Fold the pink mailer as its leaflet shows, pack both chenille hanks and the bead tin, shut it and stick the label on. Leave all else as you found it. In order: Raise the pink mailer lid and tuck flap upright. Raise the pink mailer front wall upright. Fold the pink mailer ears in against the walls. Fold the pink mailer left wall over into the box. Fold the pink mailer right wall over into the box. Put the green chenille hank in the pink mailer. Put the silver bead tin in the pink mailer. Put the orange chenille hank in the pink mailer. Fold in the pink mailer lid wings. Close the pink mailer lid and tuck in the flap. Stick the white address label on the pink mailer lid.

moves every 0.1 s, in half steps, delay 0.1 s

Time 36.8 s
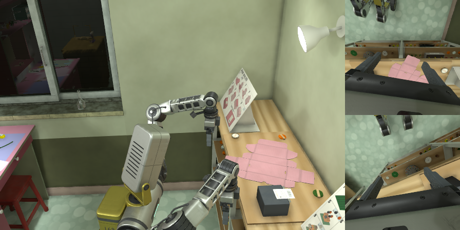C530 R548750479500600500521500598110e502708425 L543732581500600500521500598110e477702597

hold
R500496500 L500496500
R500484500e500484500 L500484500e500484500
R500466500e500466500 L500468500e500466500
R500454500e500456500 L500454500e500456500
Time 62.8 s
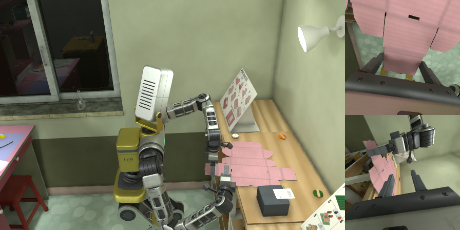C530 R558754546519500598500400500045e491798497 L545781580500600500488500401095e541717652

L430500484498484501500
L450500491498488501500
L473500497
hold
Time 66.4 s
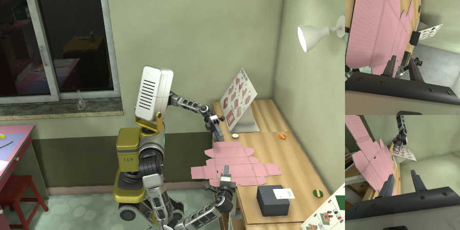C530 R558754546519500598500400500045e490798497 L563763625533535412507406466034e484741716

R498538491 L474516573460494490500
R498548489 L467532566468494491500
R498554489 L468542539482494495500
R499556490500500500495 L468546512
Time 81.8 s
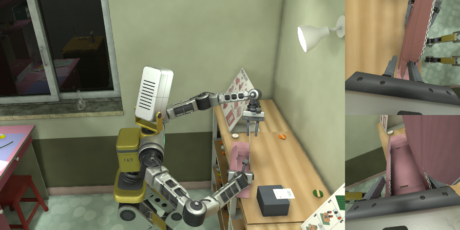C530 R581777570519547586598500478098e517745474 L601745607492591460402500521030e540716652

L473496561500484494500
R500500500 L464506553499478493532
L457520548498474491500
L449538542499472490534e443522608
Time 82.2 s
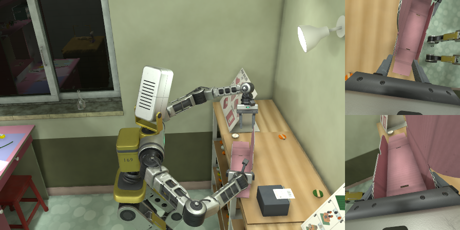C530 R580777570519547586598500478105e517745474 L596744621500592460401504510068e535717673

L451560519499470490500e443524590
L459576496498470491510
L471570485498478494500
L481552487499488496500
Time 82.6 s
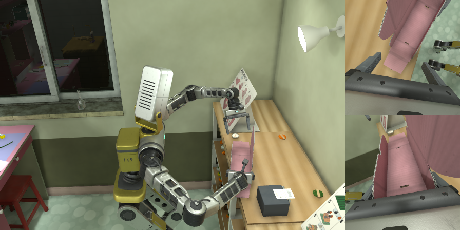C530 R580777570519547586598500478105e517745474 L586756626516590460402512487110e523723692

L489528491
hold
hold
L500500500
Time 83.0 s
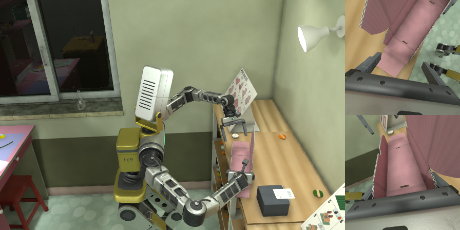C530 R580777570519547586598500478105e517745474 L584763624520590461403514482110e521726695

L500504500
L500524500
L500550500
L500562500
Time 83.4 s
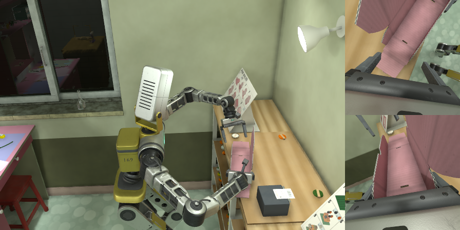C530 R580777570519547586598500478105e517745474 L584766624520590461403514482110e521727695

L502560499
L532540491500516500500
L562518483500534500500
L551504482500536500500
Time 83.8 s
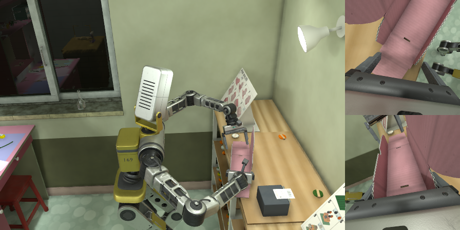C530 R580777570519547586598500478105e517745474 L588777623516590459401514490110e523732694

L518500487500528500500
L500498484500522497500
R498500501500498500505 L494498478500522497473
L490500479500518500500
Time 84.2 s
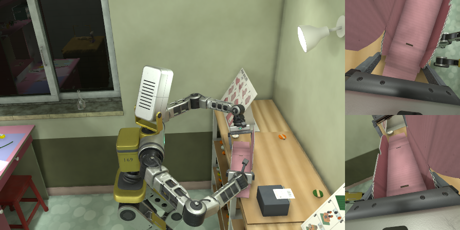C530 R580777570520547586598500478105e516745474 L592777619508590457402514511109e530733686

L485502486500512500490
L487502485500506500478
L491502481500502500460
L496502477498500501474
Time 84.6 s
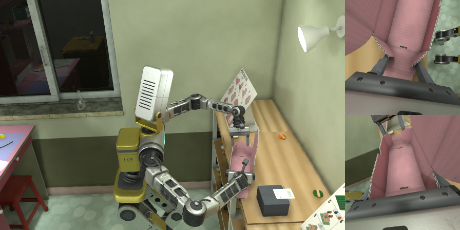C530 R580777570519547586598500479110e517745474 L590777616505590457403514519053e531734684

L495500473498500501483
L492498467
L492500464500500500504e510488484
L495500464e508494485
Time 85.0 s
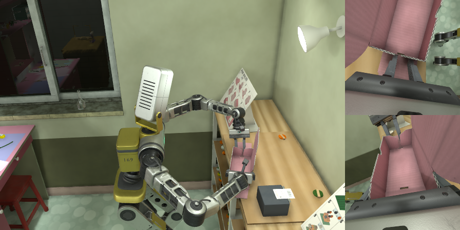C530 R580777570519547586598500478110e517745474 L589777610504590457403514519029e532734682

L497500466499500498529e511498482
L493500471
L492502475500500500517
L493500483
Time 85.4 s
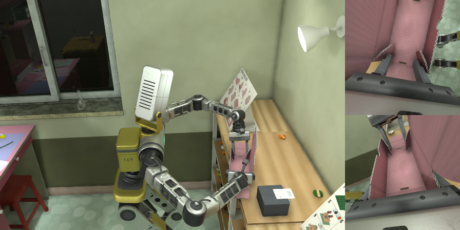C530 R580777570518547586598500479110e517745474 L588777604504590457403514519070e534732679

L495500488
R504500505 L496500490
L496500490497500500490
L494500484497500500490
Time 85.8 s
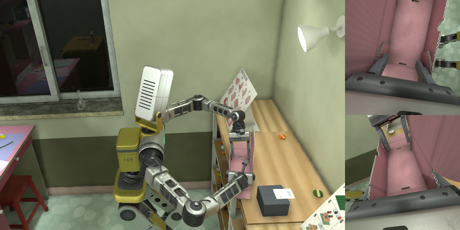C530 R580777569518547587598500480110e516745474 L587777604505590457403514519073e534732678

L493498477498502501490
L495492473500500500490
L494482466500500500490
L496466477500500500460
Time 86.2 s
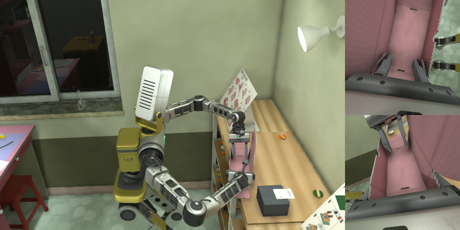C530 R580777570518547586598500479110e517745474 L586776598504590456403514519050e535732676

L499450496500500500490
L506440522500500500480
L508442543502500499500
L513460558503508492500
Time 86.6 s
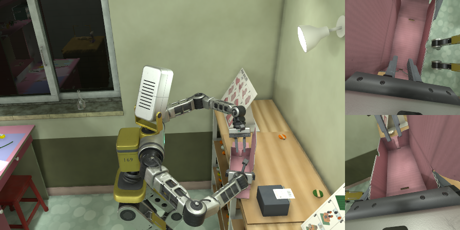C530 R580777570519547586598500479110e517745474 L586765599504590457403514520012e536727675

L514482565508518482500
L516494561516526473500
L514496549521532466500
L514498543521536463500
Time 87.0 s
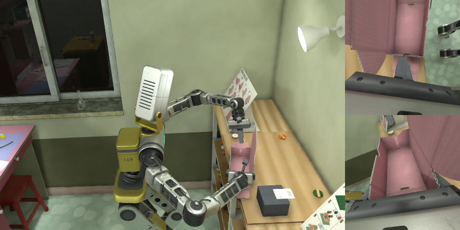C530 R580777570519547586598500479110e517745474 L589761612512592463410526535000e532725681

L515498545522536462500
L515500545522536462500
L517502541521536463500
L518504542521534463500
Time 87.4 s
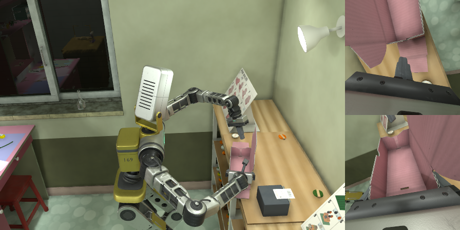C530 R580777570519547586598500479110e517745474 L593761621530591472433541562000e528724687

L520504541521534463500e472500532
L519504540521536463500
L519504540521536463500
L519506540521536463500
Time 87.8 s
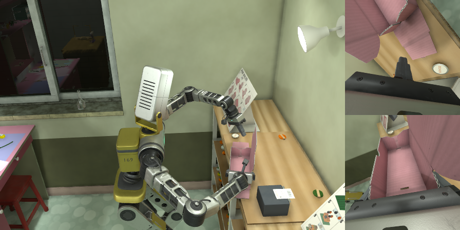C530 R580777570519547586598500479110e517745474 L597761630548584476465544583000e522725694

L517506538522536462500
L517504538522536462500
L519504537522534465500
L517514538519530470500
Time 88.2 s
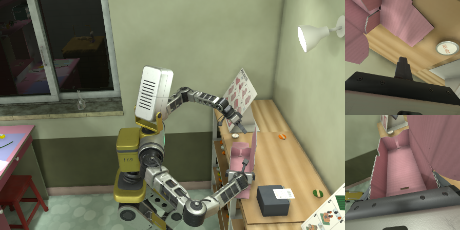C530 R580777570519547586598500479110e517745474 L601762639564572473500534594000e514729702

L516524539513524475500
L511522528508514485500
hold
hold
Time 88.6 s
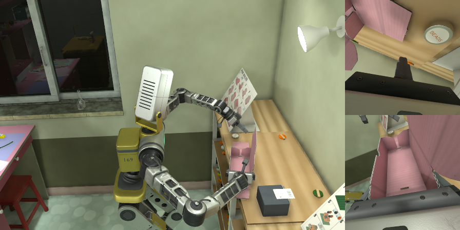C530 R580777570519547586598500479110e517745474 L604766645570565470519524595000e508733706

hold
R500496500504500499496 L499514498
R500494497509500498500 L498526494
R500492497509500498500 L496530495
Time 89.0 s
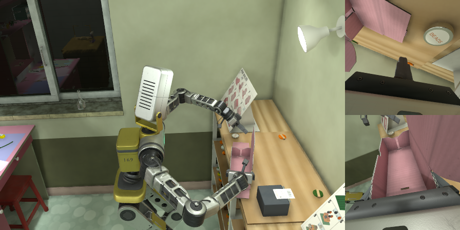C530 R580777570519545587598500479107e516746474 L603768645570565470519524595000e508733706

R500490497509500498500 L499524498
R500492500510500499500 L499518498
R500494500509500498500 L499516493
R499496498 L498510486
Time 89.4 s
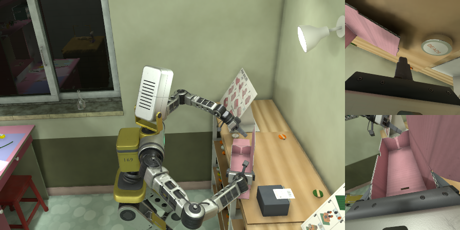C530 R580775569519539590598500479107e515748473 L603773644570565470519524595000e509735706

L496502480
L495486483496500501500
L498472489491500502500
R501500502 L498466489489500502500
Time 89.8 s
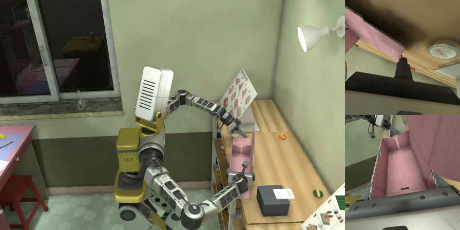C530 R580775569520538590598500479107e514748473 L602772641569565469518526595000e510735705

R500502503498500501500 L497468481486500502500
R500506503494500502500 L494468468481500503500
R501508504490500501500 L492464454477502504500
R500508506490500501500e504494502 L491470450477502504500e510492494
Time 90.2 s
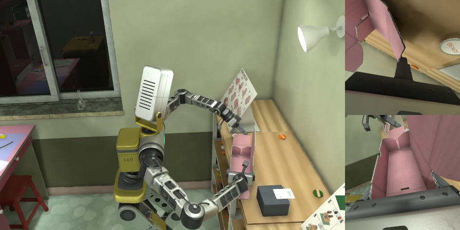C530 R580776569520541589598500478107e515748473 L602765636568562462517537591000e510734705

R500506506491500502500e510484505 L490480453477500504500e509494492
R501504504 L489482451480500504500
R501504504496500501500 L489484448481502503530
L491492450486502502500
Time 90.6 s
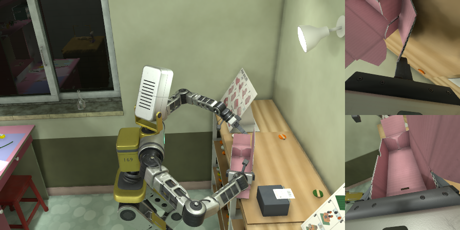C530 R580777570519546587598500478107e516745474 L600760627567558453516550585000e512733704

R500502503499498498503 L492504457490500504540
L494514466494500502535
L496522474497500500526
L495524473
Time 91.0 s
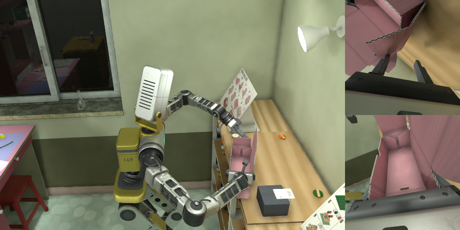C530 R580777570519546587598500479110e517745474 L598761617565555448516558580075e515734701

L492518464503500500487
L493512458511500498500
L492506457520500496475
L492500457527502495500
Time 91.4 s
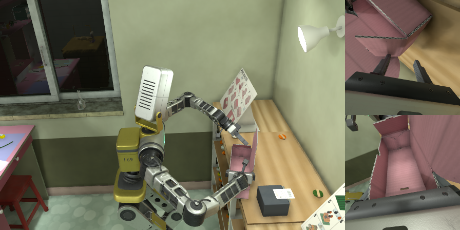C530 R580777570519546586598500479110e517745474 L596764609566556450516554583048e519736698

L492506464536500495504
L496514477542500493500e539472453
L497522487543500492500e533472455
L500524494540500491500
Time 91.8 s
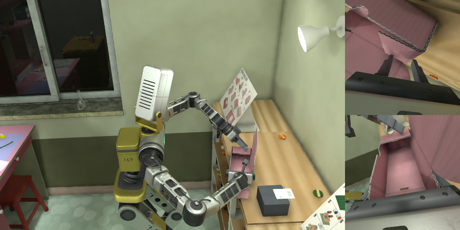C530 R580777570519546586598500479110e517745474 L595765603569564467519529594049e527732689

L500528497534500494496
L500532500530500495500
L500536503524500497500
L500526503514500498500
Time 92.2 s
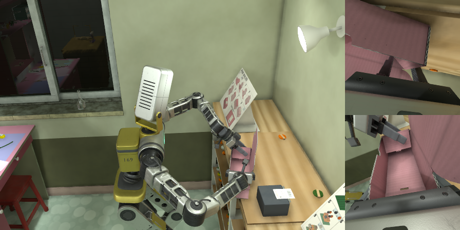C530 R580777570519547586598500479110e517745474 L595772602573567483520504598045e533729681

L501512504504500499480
L504504510
L499502508498500501490
L502500514500500500490
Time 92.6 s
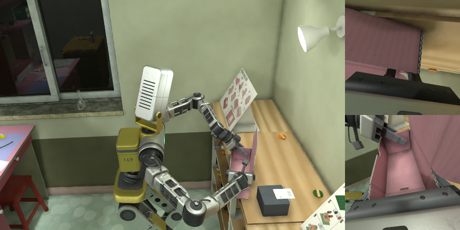C530 R580777569519547586598500479110e516745474 L595774604573567485520500598022e533730680

L505500517501498502490
L505500514503498500490
L504502510503498500491
L502502506504498502493
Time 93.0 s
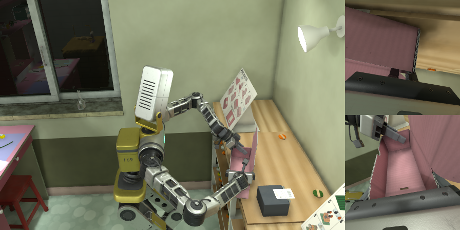C530 R580777570519547587598500479110e517745474 L596773606573566484521502598013e532730683

L503504503504498502494
L501502502503498500495
L501502502503498500495
L501502502503498500497
L503500500506498500500
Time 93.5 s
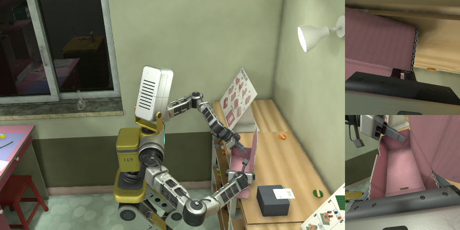C530 R580777570519547587598500479110e517745474 L596773606573566484521501598009e531730683

L503498500510500499500
hold
L503502500
L503512500
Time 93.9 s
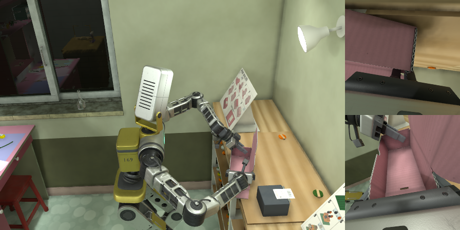C530 R580777570519547587598500479110e517745474 L596773606573566486521497598009e532729682

L501520502
L501528502
L501538502
L501548502
